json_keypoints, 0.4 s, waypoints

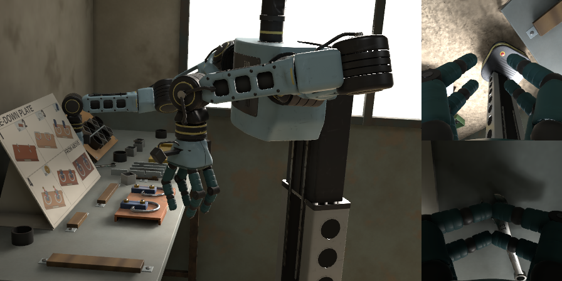R 525 -472 1, 0 0 -100, -16 -99 0, 0, tips 19 -6 109, 19 7 109, -19 6 109, -19 -7 109. L 341 336 171, -1 1 -100, 47 -88 -1, 33, tips 19 25 131, 19 -25 131, -19 -25 131, -19 25 131. Base. Camera 591 1291 546, -28 -93 -24, -96 28 4
{"right": {"points": [524.9, -472.0, 120.6, 526.9, -461.9, 0.6, 523.7, -481.6, 0.6], "thumb": [18.6, -5.8, 108.9], "index": [18.6, 6.6, 109.0], "middle": [-18.6, 6.0, 108.8], "ring": [-18.6, -6.6, 108.8]}, "left": {"points": [341.4, 334.5, 290.7, 353.2, 312.3, 170.4, 328.2, 359.1, 171.0], "thumb": [18.8, 24.8, 131.1], "index": [18.6, -24.5, 131.4], "middle": [-18.6, -24.9, 130.9], "ring": [-18.6, 24.5, 131.2]}, "base": [0.0, 0.0, 0.000]}

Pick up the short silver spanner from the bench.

{"right": {"points": [520.0, -481.0, 133.3, 515.8, -455.3, 13.3, 524.3, -506.7, 13.3], "thumb": [18.6, -24.7, 108.8], "index": [18.6, 24.5, 109.6], "middle": [-18.6, 24.0, 109.6], "ring": [-18.6, -24.5, 109.6]}, "left": {"points": [341.1, 334.7, 290.8, 353.1, 312.2, 170.6, 328.0, 359.2, 171.1], "thumb": [18.8, 24.4, 131.1], "index": [18.6, -24.6, 131.3], "middle": [-18.6, -25.6, 130.8], "ring": [-18.6, 24.7, 130.7]}, "base": [0.1, 0.2, 0.000]}
